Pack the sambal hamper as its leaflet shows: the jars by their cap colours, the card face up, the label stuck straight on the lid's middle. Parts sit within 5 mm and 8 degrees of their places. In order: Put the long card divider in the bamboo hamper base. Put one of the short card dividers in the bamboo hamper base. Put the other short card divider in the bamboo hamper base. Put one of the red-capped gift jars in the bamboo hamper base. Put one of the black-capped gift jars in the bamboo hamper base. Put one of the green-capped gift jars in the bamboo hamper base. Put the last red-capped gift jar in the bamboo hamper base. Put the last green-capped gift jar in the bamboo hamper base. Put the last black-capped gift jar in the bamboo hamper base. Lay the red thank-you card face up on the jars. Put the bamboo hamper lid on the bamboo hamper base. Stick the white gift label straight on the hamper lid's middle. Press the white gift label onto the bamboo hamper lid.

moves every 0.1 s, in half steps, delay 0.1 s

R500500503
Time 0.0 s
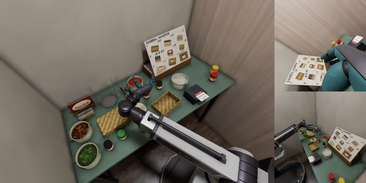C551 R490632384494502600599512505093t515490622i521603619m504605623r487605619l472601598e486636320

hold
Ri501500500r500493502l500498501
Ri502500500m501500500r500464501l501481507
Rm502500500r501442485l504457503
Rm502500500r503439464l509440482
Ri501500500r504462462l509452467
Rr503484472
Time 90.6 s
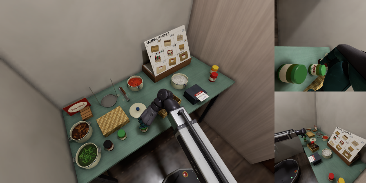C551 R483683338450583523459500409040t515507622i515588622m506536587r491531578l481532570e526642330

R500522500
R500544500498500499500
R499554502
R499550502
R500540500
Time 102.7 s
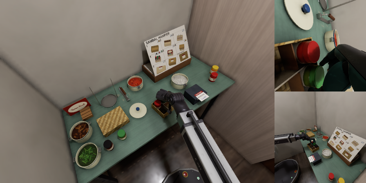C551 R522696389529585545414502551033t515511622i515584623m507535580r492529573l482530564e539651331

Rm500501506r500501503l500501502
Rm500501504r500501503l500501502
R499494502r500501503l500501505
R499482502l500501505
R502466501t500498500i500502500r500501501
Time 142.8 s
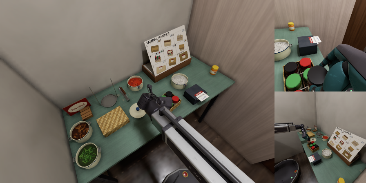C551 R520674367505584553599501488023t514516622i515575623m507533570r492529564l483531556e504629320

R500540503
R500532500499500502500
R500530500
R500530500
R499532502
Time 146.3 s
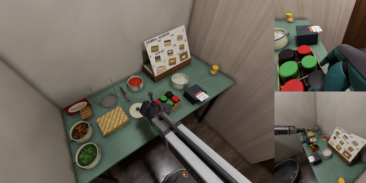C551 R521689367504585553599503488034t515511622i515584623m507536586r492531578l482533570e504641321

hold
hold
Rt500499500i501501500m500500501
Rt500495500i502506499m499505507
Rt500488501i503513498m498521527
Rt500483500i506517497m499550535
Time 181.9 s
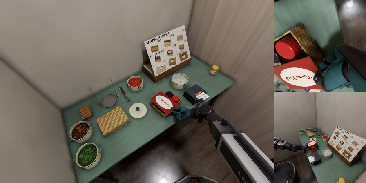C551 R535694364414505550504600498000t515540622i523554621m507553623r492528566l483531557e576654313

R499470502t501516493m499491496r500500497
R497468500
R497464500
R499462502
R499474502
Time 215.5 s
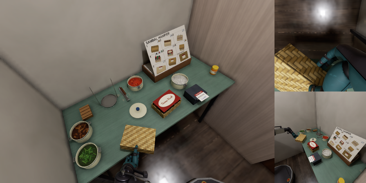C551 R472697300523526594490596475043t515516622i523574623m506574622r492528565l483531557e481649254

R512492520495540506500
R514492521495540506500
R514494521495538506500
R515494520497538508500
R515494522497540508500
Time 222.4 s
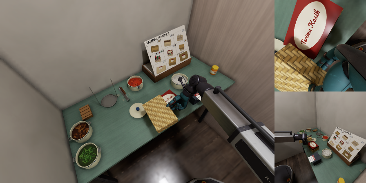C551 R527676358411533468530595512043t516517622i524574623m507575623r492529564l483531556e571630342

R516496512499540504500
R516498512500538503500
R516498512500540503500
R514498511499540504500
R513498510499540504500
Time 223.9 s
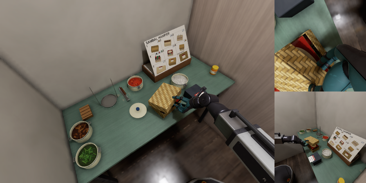C551 R537677368425524562519597485043t516517622i524574623m507575623r492529564l483531556e573633315

R500510500500526503500
R500508500502518501500
R500504500502510501500
R499502502500504500500
hold
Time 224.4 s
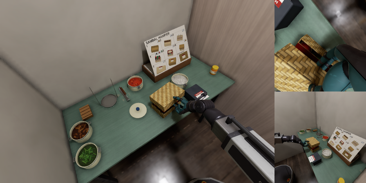C551 R538679369440522577514597482043t516517622i524574623m507575623r492529564l483531556e569636310

R499500502
R500502500
R500514503502498501500
R499528504503496502500
R499534504
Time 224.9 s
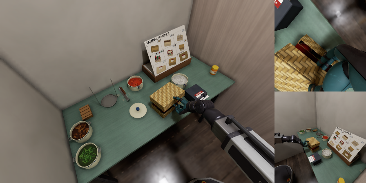C551 R538681369439522576514598483043t516517622i524574623m507575623r492529564l483531556e569638310

R502532501
R500528500
R499528502t502536487
R499528502
R500526500
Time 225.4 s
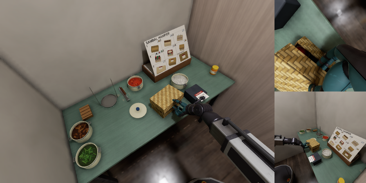C551 R538689370438521576514598484043t516517622i524574623m507575623r492529564l483531556e569645311

R502520497502500501500
R505514494503500502500
R504512495505500504500
R502516497505500504500
R501518498505500504500
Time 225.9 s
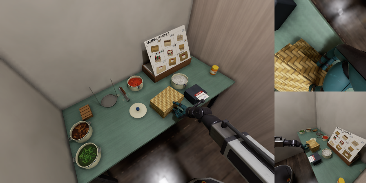C551 R539693369438519576512598486043t515517622i524574623m507575623r492529564l483531556e570648309

R500518497506500505500
R500516497506500505500
R501516498505500504500
R500514500503500502500
R500512500503500502500
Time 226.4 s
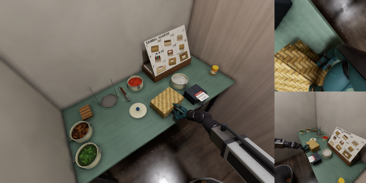C551 R539698368437512577508599491043t515517622i524574623m507575623r492529564l483531556e572655307

R500508500
Rt505536487m499482494
hold
hold
Rt502519496i499490499m499491498r500500499
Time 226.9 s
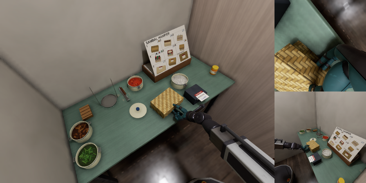C551 R539699368437510577507599492043t516517622i524574623m507575623r492529564l483531556e572656307

Rt499500500i500499500m500501500r500501500
Rt499500500i500501500r499500500
Rt499500500m500501500r499500500
Rt500500499i500501500r500500499
Rm500501500r500500499
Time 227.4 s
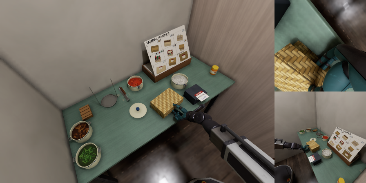C551 R539699368437510577507599492048t515514622i525577623m506577623r492529565l483531556e572656307

Rt500496500i500505500m500505500r501500500l500500501
Rt500494500i499508500m500509500r500501506l499500505
Rt500497500m500506500r499501507l500499507
Ri499503500m500502500r499500505l500501507
Rt500502500i500499500m500499500r499501507l500501507
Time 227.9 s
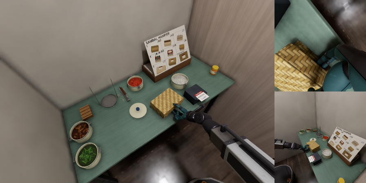C551 R539699368437510577507599492060t515510622i524585623m507584623r492530571l483530563e572656307

Rr499501506
Rr500501503l500502504
Rt500501500r500501502l500501502
R501500498l500501502
R505498494
R507498491l500500502
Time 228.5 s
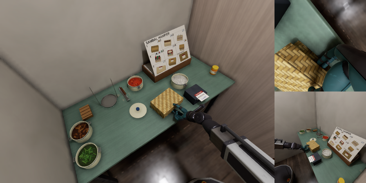C551 R540699368437510577507599492056t515512622i524583623m507584623r491531578l482532569e573656306

R509498489
R509490489l500500502
R507478491
R506468492
R506464492
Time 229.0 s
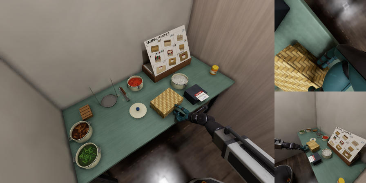C551 R542695365437510577507599492056t515512622i524583623m507584623r491531578l482532570e574652303

R505472494
R502486497
hold
hold
hold
hold
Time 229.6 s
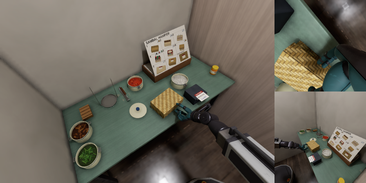C551 R543691363437510577507599492056t515512622i524583623m507584623r491531578l482532570e575649302

hold
R498502503
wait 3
R506498502505492494500t500502500i500497500m500496500
R515498504507486488500t500506500i500494500m500493500
R523498506511480483500t500509500i500491500m500490500
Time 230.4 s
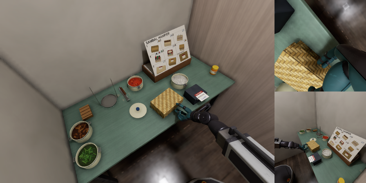C551 R543691364435511575510599495054t515513622i524582623m507582623r491531578l482532570e577649302

R528496507515476481500t500510500i500490500m500489500
R531496506517474478500i500489500m500489500
R529496508517474475500t500505500i500491500m500494500
R529494508517474475500t499504500i500494500m500494500
R528494507517474475500t499506500i500495500m500495500
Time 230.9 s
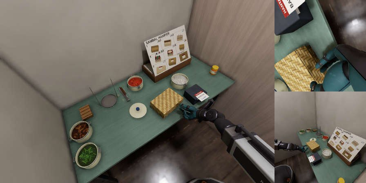C551 R551690364422515561528595512028t516524622i524567623m506567623r491531578l482532570e584648304

R528494507519476476500t500503500
R527496508519476476500t500504500
R527496508517476475500t500504500
R525494507517478475500t501505499i499497500m500497499r500500499l501500500
R526494506520478475500t500501500i499500500m500501500l500501500
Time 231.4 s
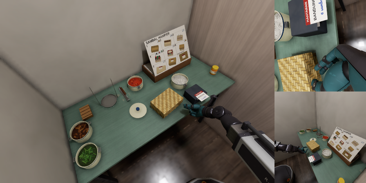C551 R558689365415525546543583534017t515530622i524563623m506562623r491531578l482532570e590646306

R526494506520478475500t500501500i500499500m500500499
R525494507520480475500i501501500m500502500
R524494509520482475500
R522494507521482473500i500501500
R522494505521480473500
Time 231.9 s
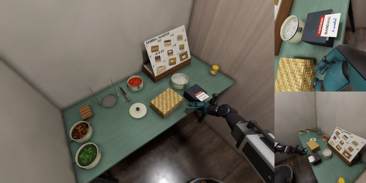C551 R565687366414538535552564556016t515532622i524562623m506563623r491532578l482533570e595645306

R522494505521482473500
R522496507521482473500
R522496507524484473500
R521496506524484473500
R520496503524484473500
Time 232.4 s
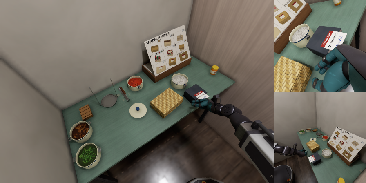C551 R571686367420552530554538575016t515532622i524563623m506563623r491532578l482533570e598645305

R521496506523484475500
R521498506524486476500
R521498506526486474500
R522498505526486474500
R522498505526486474500
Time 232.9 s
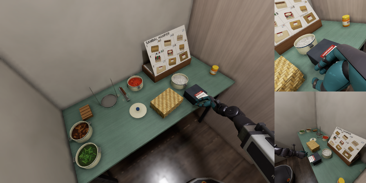C551 R578686368430564532548508588016t515532622i524563623m506563623r491532578l482533570e601647303

R522498507527486476500
R522498507527486476500
R522500507527486473500
R525500507527486473500
R525498507527486476500
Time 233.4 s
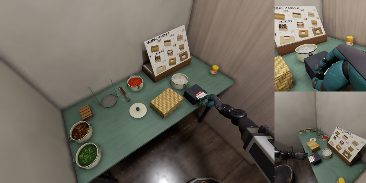C551 R584686370440570539536480591016t515532622i524563623m506563623r491532578l482533570e605650301

R525498507529486477500
R525500507530488478500
R527500508530488478500
R527500508532486479500
R528502507532486479500
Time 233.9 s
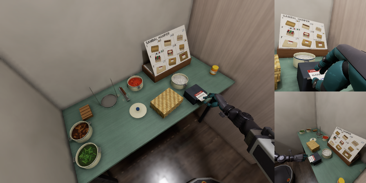C551 R592685372451570552516449585016t515532622i524563623m506563623r491532578l482533570e613657300

R529504508533488480500
R527504508532488482500
R527506508534488483500
R527506508534488483500
R525510510534488486500
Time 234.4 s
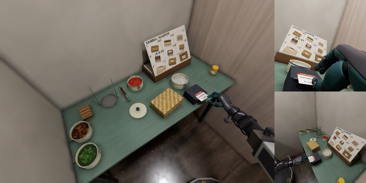C551 R600686374456561566497425567016t515532622i524563623m506563623r491532578l482533570e622666302

R523510510534488486500
R518514509531490486500
R513514510527490488500
R508514509522492492500
R502514507516494492500
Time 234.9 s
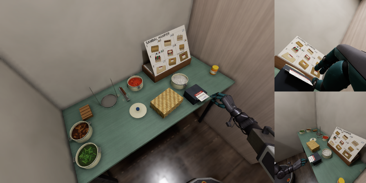C551 R605688377455547576481412543016t515532622i524563623m506563623r491532578l482533570e630677308

hold
hold
R499500502500500500500
R499500502
R498502503
R491516508
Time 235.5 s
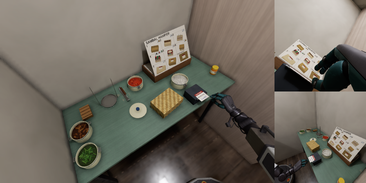C551 R606690377455543578478410538016t515532622i524563623m506563623r491532578l482533570e631679309

R488530516
R485530519
R485520522
R485510522
R484504523
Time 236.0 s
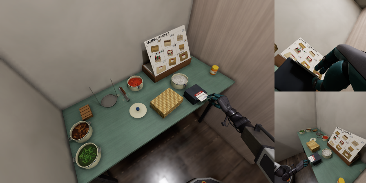C551 R602695382455543578478410538016t515532622i524563623m506563623r491532578l482533570e629685314

R484502523
R484500523
R490500515
hold
hold
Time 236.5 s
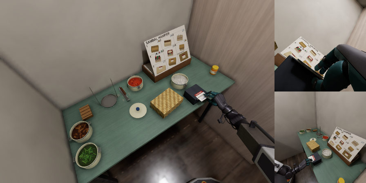C551 R600695386455544578478410538016t515532622i524562623m506563623r491532578l482533570e627685318

Rt500503500i500496499m500497500
Rt500505500i500494499m500496500
Ri500496499m500495500
Rt500504500i500499500m500495500
Rt500504500i500498499m500495500
Rt500504500i500496499m500495500
Rt500504500i500497499m500499500
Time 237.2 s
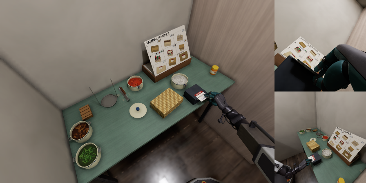C551 R600695386455544578478410538004t515538622i524557622m507556623r491532578l482533570e627685318

Rt500504500i500503501m500501500
Rt500503499i499500500m499497499
Rt501511495i499495499m499492497r500499497l501499498
Rt502518490i498489496m499487494r500499496l502499496
Rt503520489i498489496m499486493r500499496
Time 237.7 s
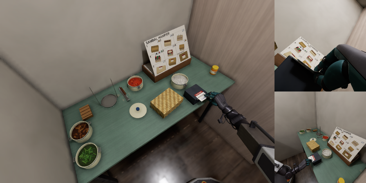C551 R600695386455544578478410538000t515542621i523556621m506556623r491531577l482532570e627685318

Rt503520490i498489496r500499496l502500496
Rr500499496l501499496
Rt503518491r500499496l501499496
Rm499486493r500499496l501499496
Rr500499496l501500496
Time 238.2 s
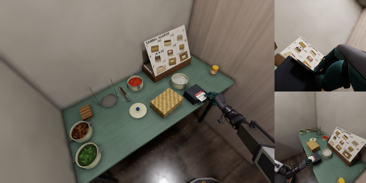C551 R600695386455543578478410538000t515545620i524555621m506555623r492530571l483531562e627685318

Rr500499496
Rr500499496l500500498
Rr500500496l500500498
hold
hold
R500500500492502494500r500500497
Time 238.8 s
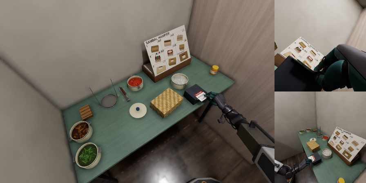C551 R600695386455543578478410538000t515545620i524555621m505555623r492529565l483531557e627685318

R499496502483502486500
R496494502475500480500
R496492502472500478500
R495492503470502474500
R495492503468502472500
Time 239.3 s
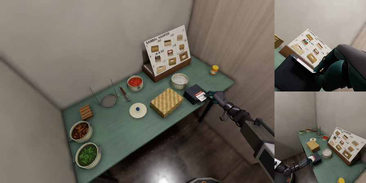C551 R600694387465565567465424555000t515544620i524555621m505554623r492528564l483531556e625671318

R495490503468502472500
R495490503468504472500
R495490503468504472500
R493490505468504472500
R493490502471504475500
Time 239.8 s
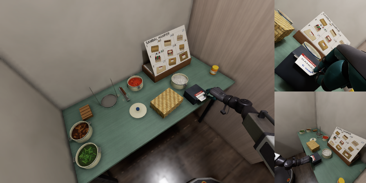C551 R599693387482586548453449572000t515544621i524555621m505554623r492528564l483531556e621657321

R495490503475506477500
R493492502478504483500t502519490i497488496
R496494502483504486500
R496496502489502491500
R498496503
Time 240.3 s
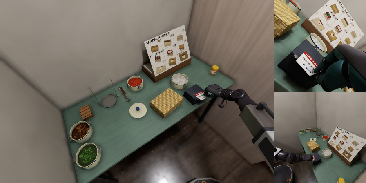C551 R599692387498595530450473582000t515543621i523554621m505552622r492528564l483531556e614644327

R498496503498500499500
R498496503
R496496502
hold
R497496500
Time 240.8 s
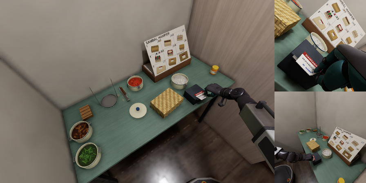C551 R599691388499596529449474582000t515543621i523554621m505552622r492528564l483531556e614643327

hold
R496496502
hold
R498496503
R498496503
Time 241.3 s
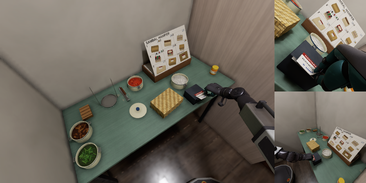C551 R598690388498596529449474582000t515543621i523554621m505552622r492528564l483531556e614643328

R496494502
R493494502
R495492503
R495494503
R495494503t501520490i499490496m500489494
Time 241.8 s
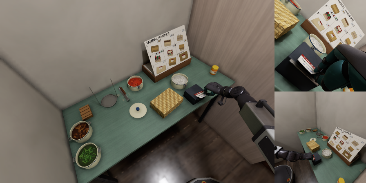C551 R598688388498596529449474582000t515543621i523554621m505552622r492528564l483531556e613641328

R493492505
R493492505
R493492502i497490496m502488493
R493492502
R495492503m501489494
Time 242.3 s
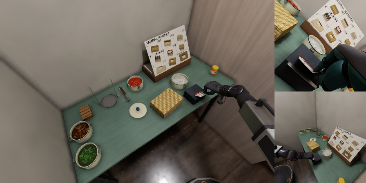C551 R597686389498596529449474582000t516543621i523554621m508552622r492528564l483531556e612639329

R495494503t500520490m497492497
R495494503
R495492503m499490495
R495492503
R495494503
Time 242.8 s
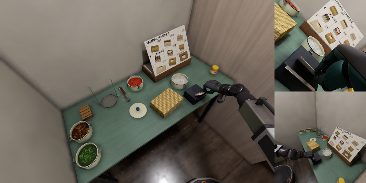C551 R596684390498596529449474582000t515543621i522554621m506552623r492528564l483531556e612638330

R493494505
R493492505
R495492503
R495492503
R495492503
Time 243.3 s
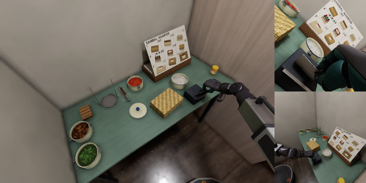C551 R595682391498596529449474582000t515543621i522554621m506552623r492528564l483531556e611636330

R495492503
R495492503
R495494503
R495492503
R495488503502500501500
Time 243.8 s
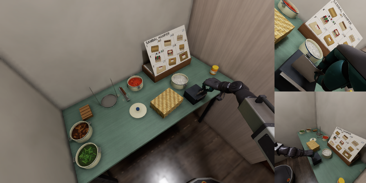C551 R594680391499596529449474582000t515543621i522554621m506552623r492528564l483531556e610635331

R496482502503500502500
R500474500506498505500
R501464498511498509500
R501460498513498510500
R500462497511498509500
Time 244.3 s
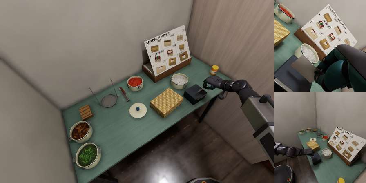C551 R594674392494594535450467580000t515543621i522554621m506552623r492528564l483531556e611632329

R498476499
R497492500503500502500
hold
hold
R472500500500498500500
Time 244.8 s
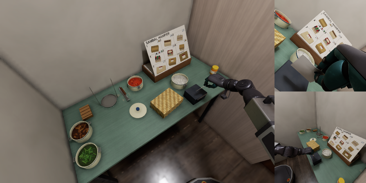C551 R594669391491592539451462578000t515543621i522554621m506552623r492528564l483531556e613630327

R443498498502496501500
R415496494503494502500
R403494494503492502500
R394494495505492504500
R390496494505492504500
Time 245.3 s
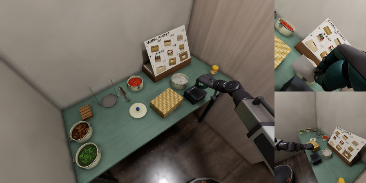C551 R573668391487591540447459574000t515543621i522554621m506552623r492528564l483531556e598630327

R388496493505490504500
R388496493505490504500
R388500493503490505500
R393506494503492505500
R401514496505492504500
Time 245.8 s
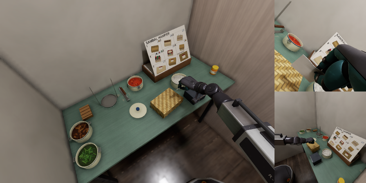C551 R544668389481589542443455569000t515543621i522554621m506552623r492528564l483531556e577632327

R417522495505492504500
R441530497503492502500
R464534497502494504500
R483522499
hold
